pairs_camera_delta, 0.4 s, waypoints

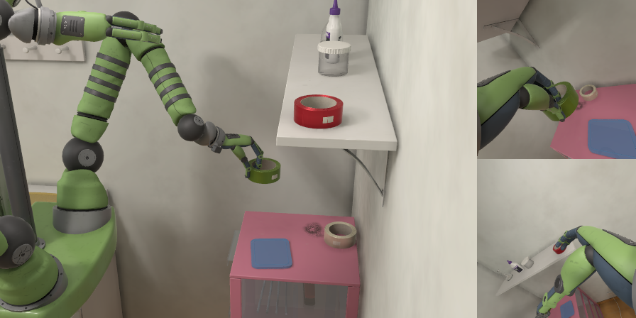R -215 -244 1145, 47 -4 88, 87 16 -46, 118, tips 15 -28 141, 23 110 144, 6 110 144. L 37 37 1809, 33 77 54, -83 51 -21, 12, tips 14 -27 147, 22 -54 144, 6 -54 144. Camera 1955, -1 -91 -42

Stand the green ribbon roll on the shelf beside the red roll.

R: position x=+0 y=+0 z=+0 rotation rx=+0.0 ry=+0.0 rz=+0.0 | L: position x=-27 y=-96 z=-134 rotation rx=+0.3 ry=+5.8 rz=+2.8 grip=-12 thumb thumb_x=+2 thumb_y=-17 thumb_z=-1 index index_x=-2 index_y=+11 index_z=-4 middle middle_x=-1 middle_y=+7 middle_z=-3
